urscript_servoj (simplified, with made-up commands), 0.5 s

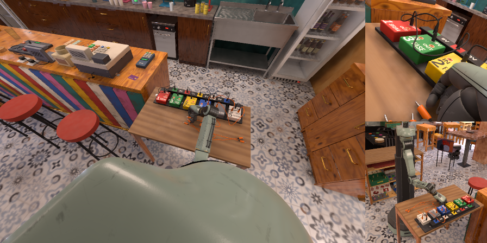R joints -22 16 94 29 -81 -18, 547 326 4, -21 19 -96, 66 75 0, 11, tips 22 35 128, 23 78 130, 8 52 90, -14 48 80. Torso joints 625. Base. Head 38 57. Camera 86 43 772, 44 34 -84, 61 -79 0
servoj([-0.3758, 0.2795, 1.6355, 0.5050, -1.4201, -0.3215])
rq_move(230)
set_thumb([0.022, 0.035, 0.128])
set_index([0.023, 0.078, 0.130])
set_middle([0.008, 0.052, 0.090])
set_ring([-0.014, 0.048, 0.080])
set_torso([0.625])
set_base([0.000, 0.000, 0.0000])
set_head([0.6551, 0.9881])

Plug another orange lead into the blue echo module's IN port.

servoj([-0.3756, 0.2749, 1.6231, 0.5068, -1.4022, -0.3305])
rq_move(229)
set_thumb([0.022, 0.034, 0.128])
set_middle([0.007, 0.052, 0.090])
set_ring([-0.014, 0.049, 0.080])
set_base([0.000, 0.000, -0.0004])
set_head([0.6526, 0.9881])
